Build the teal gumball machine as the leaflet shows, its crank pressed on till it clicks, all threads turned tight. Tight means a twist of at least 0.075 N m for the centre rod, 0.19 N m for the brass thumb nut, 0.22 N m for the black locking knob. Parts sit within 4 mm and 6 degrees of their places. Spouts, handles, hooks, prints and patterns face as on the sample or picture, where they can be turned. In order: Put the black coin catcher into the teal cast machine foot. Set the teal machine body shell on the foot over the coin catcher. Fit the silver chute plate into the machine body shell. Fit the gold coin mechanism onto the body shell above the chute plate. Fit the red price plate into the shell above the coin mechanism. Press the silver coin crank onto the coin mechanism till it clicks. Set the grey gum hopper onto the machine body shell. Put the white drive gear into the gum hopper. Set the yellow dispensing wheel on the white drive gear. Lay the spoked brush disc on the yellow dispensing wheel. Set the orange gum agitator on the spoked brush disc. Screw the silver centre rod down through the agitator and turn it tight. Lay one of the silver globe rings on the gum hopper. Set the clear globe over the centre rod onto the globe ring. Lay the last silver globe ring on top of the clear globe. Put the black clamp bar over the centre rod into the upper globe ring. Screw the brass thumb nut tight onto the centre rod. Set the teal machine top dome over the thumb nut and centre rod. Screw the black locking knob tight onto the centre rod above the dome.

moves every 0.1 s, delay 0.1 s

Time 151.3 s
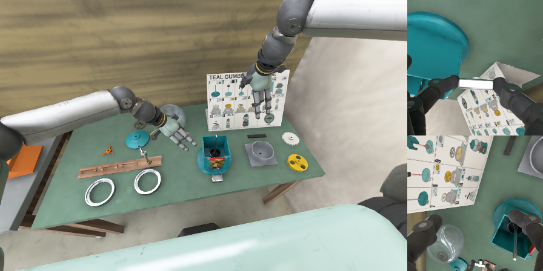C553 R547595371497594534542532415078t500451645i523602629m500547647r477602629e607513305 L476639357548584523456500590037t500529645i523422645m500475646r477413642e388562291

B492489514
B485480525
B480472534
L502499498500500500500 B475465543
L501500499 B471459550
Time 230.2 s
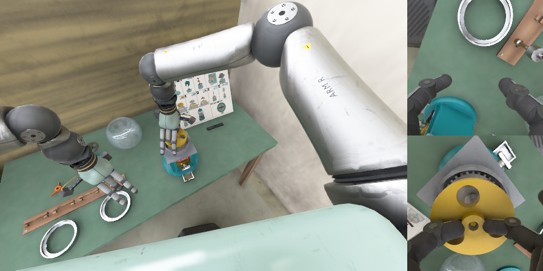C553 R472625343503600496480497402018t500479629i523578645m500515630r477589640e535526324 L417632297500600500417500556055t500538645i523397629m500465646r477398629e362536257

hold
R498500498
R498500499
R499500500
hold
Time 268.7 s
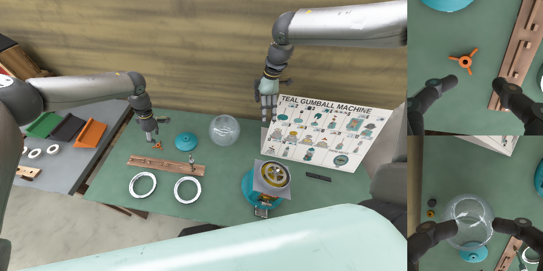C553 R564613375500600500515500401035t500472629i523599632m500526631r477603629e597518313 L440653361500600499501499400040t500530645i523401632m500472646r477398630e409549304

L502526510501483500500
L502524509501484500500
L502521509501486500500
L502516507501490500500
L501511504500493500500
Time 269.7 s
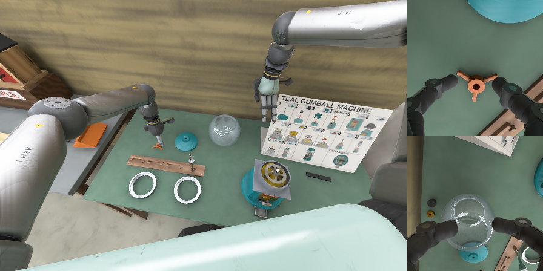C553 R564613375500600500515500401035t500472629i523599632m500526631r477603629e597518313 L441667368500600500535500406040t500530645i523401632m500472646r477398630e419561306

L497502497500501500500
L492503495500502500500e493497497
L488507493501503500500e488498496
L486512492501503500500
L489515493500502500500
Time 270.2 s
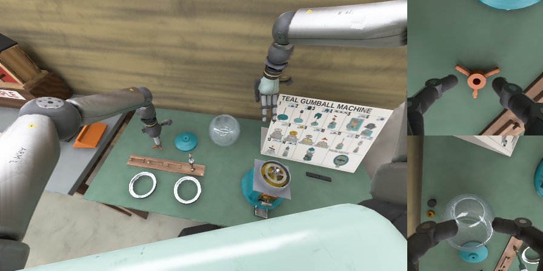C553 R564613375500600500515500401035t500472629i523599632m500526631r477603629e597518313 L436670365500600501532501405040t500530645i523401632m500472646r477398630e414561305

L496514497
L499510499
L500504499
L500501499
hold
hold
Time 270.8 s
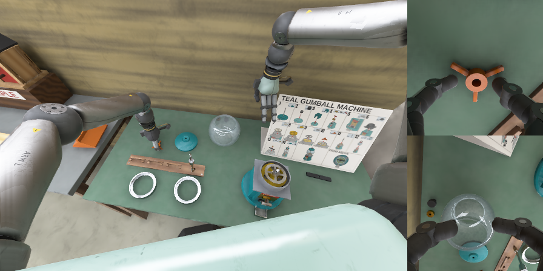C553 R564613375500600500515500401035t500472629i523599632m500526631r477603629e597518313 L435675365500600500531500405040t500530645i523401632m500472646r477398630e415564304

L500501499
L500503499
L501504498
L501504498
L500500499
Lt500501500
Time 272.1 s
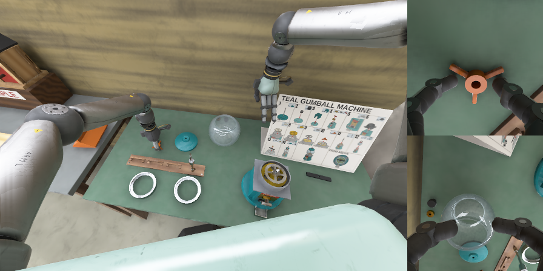C553 R564613375500600500515500401035t500472629i523599632m500526631r477603629e597518313 L435675365500600500531500405039t500529645i523400631m500473646r477398630e415565304

Lt500494500m500505500
Lt500494500m500505500
Lt500495500m500505500
Lt500495500m500505500
Lt500495500m500505500
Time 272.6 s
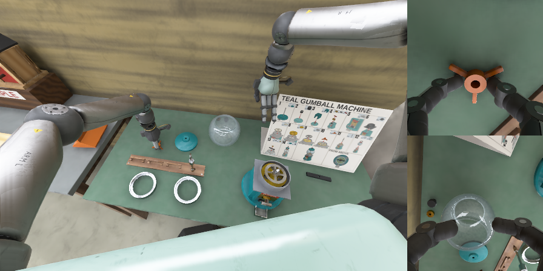C553 R564613375500600500515500401035t500472629i523599632m500526631r477603629e597518313 L435675365500600500531500405024t500521645i523397629m500480647r477399630e415565304

L500501498t500499500m500501500
L500502499t500495498i500502501m500508497r500500499
L500502499t500491496i500505504m500515494r500503502
Lt500487495i500506505m500520492r500506505
Li500506505r500506505
Li500506505r500505503
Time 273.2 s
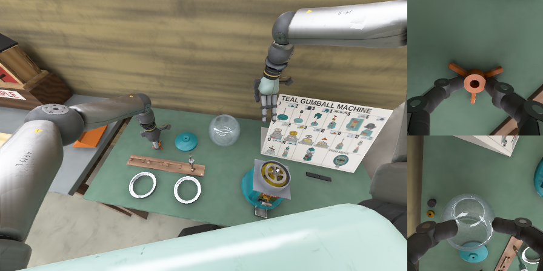C553 R564613375500600500515500401035t500472629i523599632m500526631r477603629e597518313 L436675365500600500531500405019t500519645i523402633m500482646r477405636e415565304

Lt500487495i500507505r500504503
Li500507504
Li500507504r500505503
L500499499i500507504r500502501
L500491499i500507504
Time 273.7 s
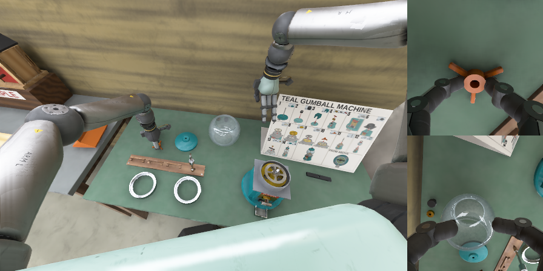C553 R564613375500600500515500401035t500472629i523599632m500526631r477603629e597518313 L436675365500600500531500405019t500519645i523412640m500482646r477412641e415565304

L500482499i500507504r500502501
L503474498500502500500i500507504r500504502
L507469495500505500500
L515465492500510500500r500504502
L522463488500514500500r500504502e495473500
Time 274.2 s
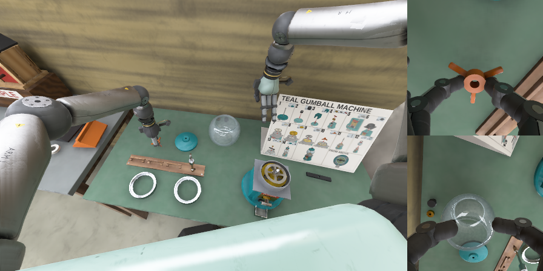C553 R564613375500600500515500401035t500472629i523599632m500526631r477603629e597518313 L438662363500600501526501403019t500519645i523421645m500482646r477416642e410555304

L526463486500516500500e499471500
L527462486500517500500r500504502
L527463486499517500500
L527462486499517500500
L527462486499517500500
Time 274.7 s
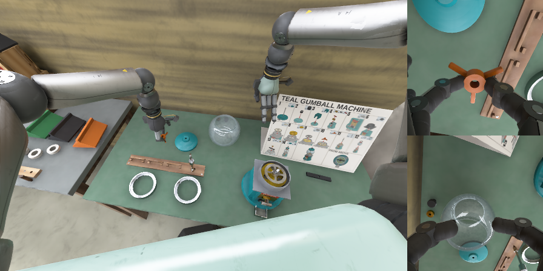C553 R564613375500600500515500401035t500472629i523599632m500526631r477603629e597518313 L453641357500600501494501400019t500519645i523422645m500482646r477420645e410540304

L528462486500517500500e511467499
L527463486500517500500e515463498
L527462486499517500500e515467497
L527463486499516500500e518467496
L526463487500516500500e519465494
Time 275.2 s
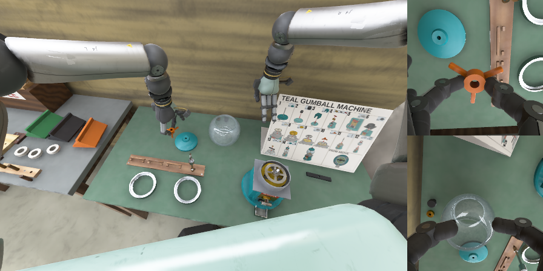C553 R564613375500600500515500401035t500472629i523599632m500526631r477603629e597518313 L468620349500600501462501407019t500519645i523422645m500482646r477421645e417521302

L524467487500515500500e517472494
L521471489499513500500
L515478492499510500500
L510486494500507500500
L505493497
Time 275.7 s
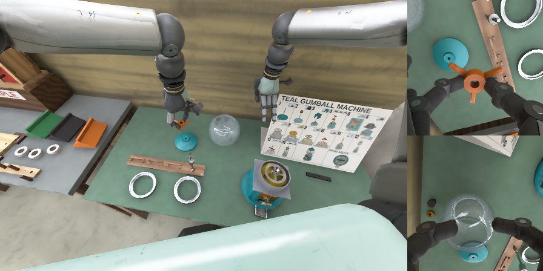C553 R564613375500600500515500401035t500472629i523599632m500526631r477603629e597518313 L480604344500600500441500419019t500519645i523422645m500482646r477421645e424511299

hold
hold
hold
hold
B499499499
B494495493
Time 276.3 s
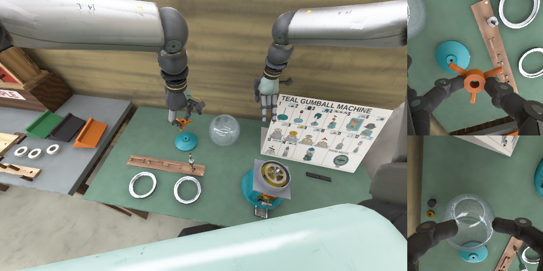C553 R564613375500600500515500401035t500472629i523599632m500526631r477603629e598518313 L480603344500600500440500420019t500519645i523422645m500482646r477421645e424510299

B484488483
B473479472
B465472463
B457467455
B453465451
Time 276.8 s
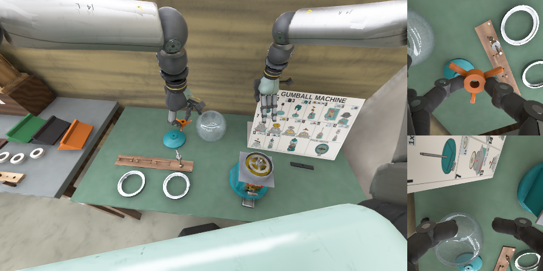C553 R564613375500600500515500401035t500472629i523599632m500526631r477603629e602518309 L481603344500600500440500420019t500519645i523422645m500482646r477421645e428510298

B451463449
B452464450
B455467453
L498501499 B461471458
B469477467
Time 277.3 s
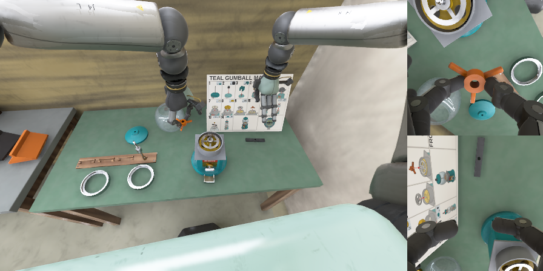C553 R564613375500600500515500401035t500472629i523599632m500526631r477603629e599518311 L480603344500600501440500420019t500519645i523422645m500482646r477421645e426510299

L496502500500500499500 B478483476
B489491487
hold
hold
L498501500
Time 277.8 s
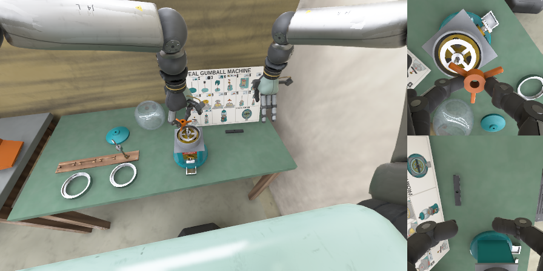C553 R564613376500600500515500401035t500472629i523599632m500526631r477603629e597518314 L480603344500600501440500420019t500519645i523422645m500482646r477421645e423511300

hold
hold
hold
hold
hold
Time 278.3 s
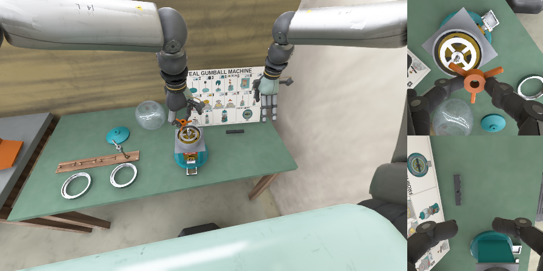C553 R564613375500600500515500401035t500472629i523599632m500526631r477603629e597518314 L480603344500600501440501420019t500519645i523422645m500482646r477421645e424511299

L504505497500503500500
L510510494500506500500
L516515492500510500500
L520519491500513500500
L521521490500515500500
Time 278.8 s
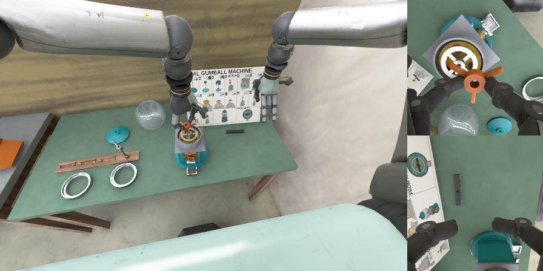C553 R564613375500600500515500401035t500472629i523599632m500526631r477603629e597518313 L486608342500600500431500428019t500519645i523422645m500482646r477421645e428513301

L520521490500514500500
L516516492500511500500
L511511495500507499500
L505505497501503499500
hold
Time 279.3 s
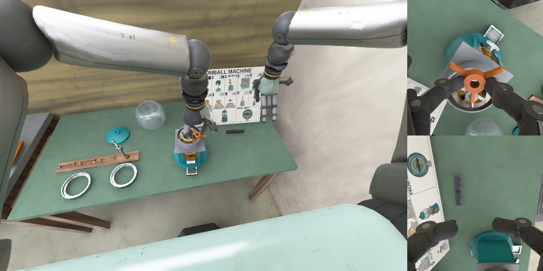C553 R564613375500600500515500401035t500472629i523599632m500526631r477603629e597518313 L494616338500600500418500443019t500519645i523422645m500482646r477421645e434517304

hold
L500500499500500500500
L499501500
L495501504
L491501510
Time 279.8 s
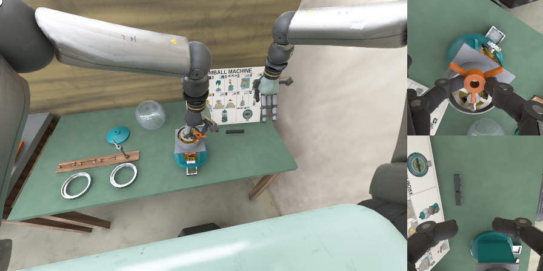C553 R564613375500600500515500401035t500472629i523599632m500526631r477603629e597518313 L494616339500600501418501443019t500519645i523422645m500482646r477421645e434517304

L486502518500500499500e497500500
L482503523
L481503524500500499500
L482504523500500498500
L488506515
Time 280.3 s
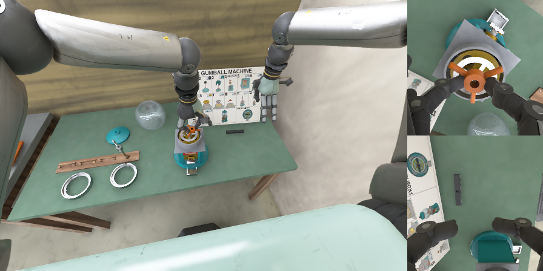C553 R564613375500600500515500401035t500472629i523599632m500526631r477603629e597518313 L486618350502600500418502443019t500519645i523422645m500482646r477421645e431519304

L493509507501500500500
hold
L499502499
hold
hold
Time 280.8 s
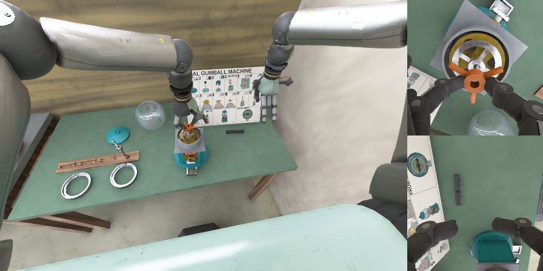C553 R564613375500600500515500401035t500472629i523599632m500526631r477603629e597518313 L484620353502600501418502443019t500519645i523422645m500482646r477421645e431520305

L500501499
L500503499
L500505499
L499505499
L499505499
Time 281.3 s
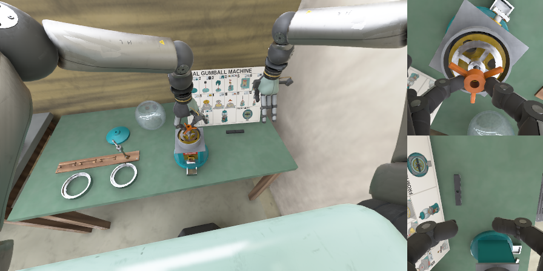C553 R564613375500600500515500401035t500472629i523599632m500526631r477603629e597518313 L484622353502600501418502443019t500519644i523422645m500482646r477421645e431521305

L499505499
L500505499
L500505498
L500505498
L499505499
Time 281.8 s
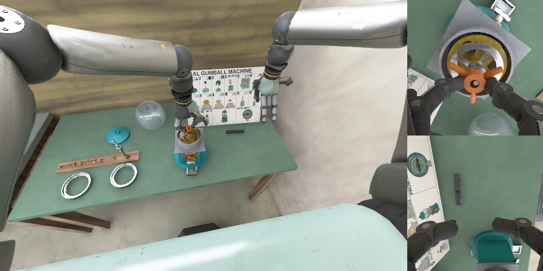C553 R564613375500600500515500401035t500472629i523599632m500526631r477603629e597518313 L484624353502600501418502443019t500519644i523422645m500482646r477421645e431523305

L500504499
L500500499
hold
hold
hold
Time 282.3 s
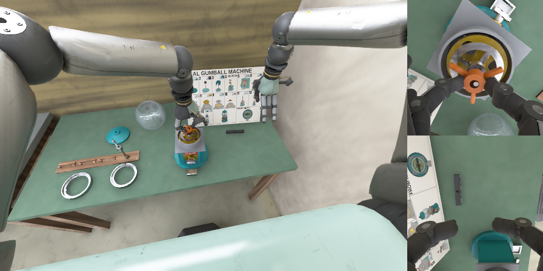C553 R564613375500600500515500401035t500472629i523599632m500526631r477603629e597518313 L484624353502600501418502443019t500518644i523422645m500482646r477421645e431523306

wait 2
L500501499
L500502498
L500502497
L499502497
hold
L498501499
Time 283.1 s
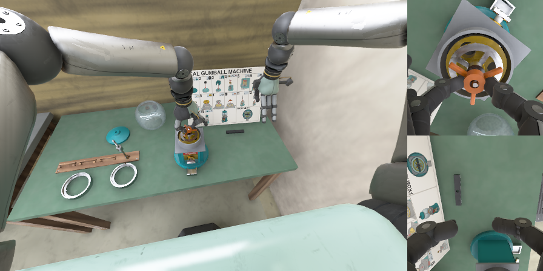C553 R564613375500600500515500401035t500472629i523599632m500526631r477603629e597518313 L483625353502600501418502443019t500518644i523422645m500482646r477421645e431523305

L498501500
L498501501
L500501501
L501500501
L501500501
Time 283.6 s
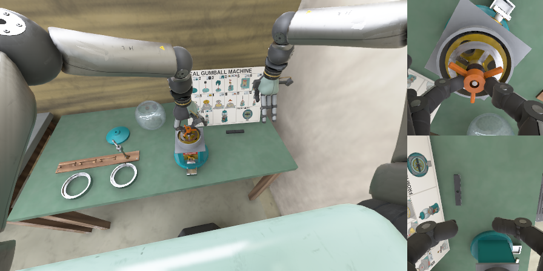C553 R564613375500600500515500401035t500472629i523599632m500526631r477603629e597518313 L483625353502600501418502443019t500518644i523422645m500482646r477421645e431524306

L502500500
hold
L503501499
hold
L503500498
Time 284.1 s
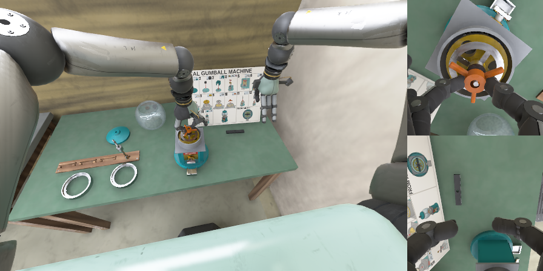C553 R564613375500600500515500401035t500472629i523599632m500526631r477603629e597518313 L484625354502600501418502443019t500519644i523422645m500483646r477421645e432524306

L502500497
L501500497500500499500
L500500497
L499500498
L500500499
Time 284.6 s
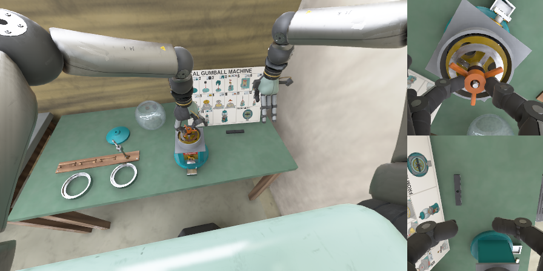C553 R564613375500600500515500401035t500472629i523599632m500526631r477603629e597518313 L484625353503600501418503443019t500519644i523422645m500483646r477421645e431524306

L500501500
hold
hold
L500500499
hold
hold
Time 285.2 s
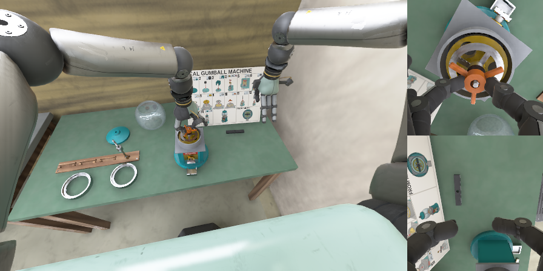C553 R564613375500600500515500401035t500472629i523599632m500526631r477603629e597518313 L484625353503600501418503443019t500519644i523422645m500483646r477421645e431524306

hold
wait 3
L499505499
L499509499
L499509499
L499507499
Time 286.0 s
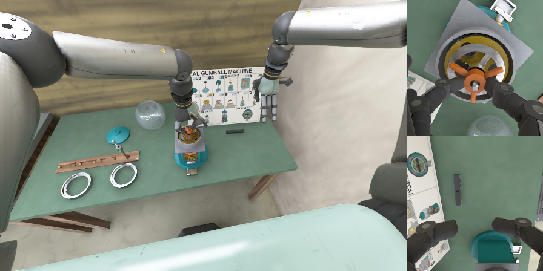C553 R564613375500600500515500401035t500472629i523599632m500526631r477603629e597518313 L483628353503600500418503443019t500519644i523422645m500483646r477421645e431526306

L499504498
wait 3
Lt500494498m500510497
L499501499t500500501m500501500
L499499499t500501500m500499500
L499496499
